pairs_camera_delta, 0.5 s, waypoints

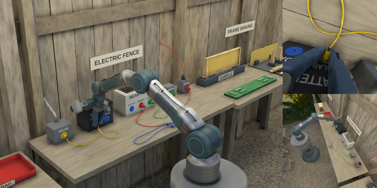R -269 176 2235, -17 85 50, -73 23 -64, 19. Base. Camera 1111, 0 -92 -40

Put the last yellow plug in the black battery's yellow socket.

position x=+32 y=-28 z=-19 rotation rx=+0.0 ry=+2.9 rz=+2.0 grip=+1 | base forward=+0 left=+0 turn_left=+0.0
